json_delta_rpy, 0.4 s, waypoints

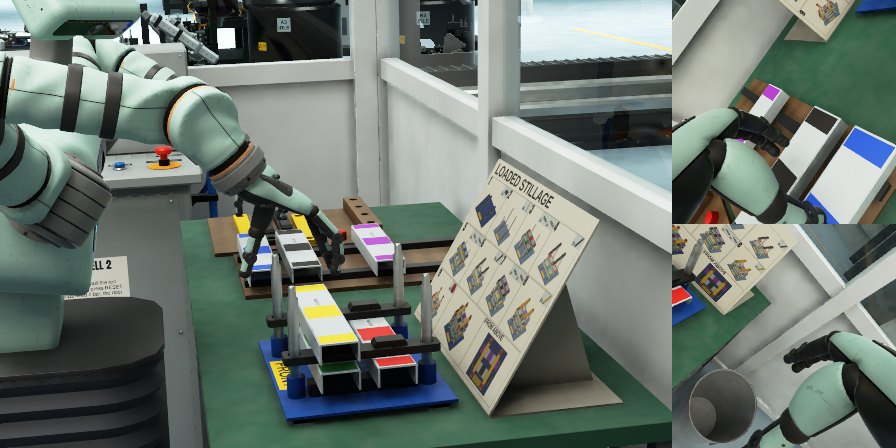R 334 -445 280, -1 0 -100, 100 0 -1, 81, tips 13 -10 103, 18 89 104, 3 90 105. L 376 365 141, -8 -1 -100, -97 23 8, 63, tips 13 -1 105, 18 -77 106, 3 -77 105. Base. Camera 197 -1641 648, 15 95 -26, 99 -17 -3

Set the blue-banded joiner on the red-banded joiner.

{"right": {"position": {"x": 0.3, "y": 0.3, "z": 0.0}}, "left": {"position": {"x": -9.5, "y": 49.7, "z": -52.6}, "rotation": {"roll": -7.4, "pitch": -2.8, "yaw": 13.8}, "thumb": {"thumb_x": 0.0, "thumb_y": 0.3, "thumb_z": 0.0}, "index": {"index_x": -0.1, "index_y": 0.1, "index_z": -0.1}, "middle": {"middle_x": 0.0, "middle_y": 0.6, "middle_z": 0.0}}, "base": {"forward": 0.0, "left": 0.1, "turn_left": 0.0}}
